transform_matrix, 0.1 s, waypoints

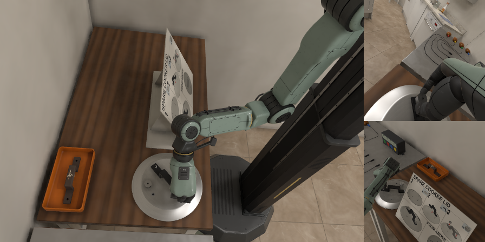R 384 267 934, 0 0 -100, -6 100 0, 10, tips 19 35 148, 22 74 151, 8 53 78, -14 50 70. Base. Camera 499 588 1862, -9 -55 -83, -99 -3 13
matrix: -0.998 -0.065 -0.003 0.384 -0.065 0.998 -0.004 0.267 0.003 -0.003 -1.000 0.934; gripper: 0.010; thumb: 0.019 0.035 0.148; index: 0.022 0.074 0.151; middle: 0.008 0.053 0.078; ring: -0.014 0.050 0.070
base: 0.000 0.000 0.000

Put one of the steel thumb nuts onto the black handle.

matrix: -0.999 -0.049 0.001 0.386 -0.049 0.999 0.004 0.269 -0.001 0.004 -1.000 0.932; gripper: 0.000; thumb: 0.022 0.052 0.144; index: 0.024 0.057 0.144; middle: 0.008 0.053 0.077; ring: -0.014 0.051 0.067
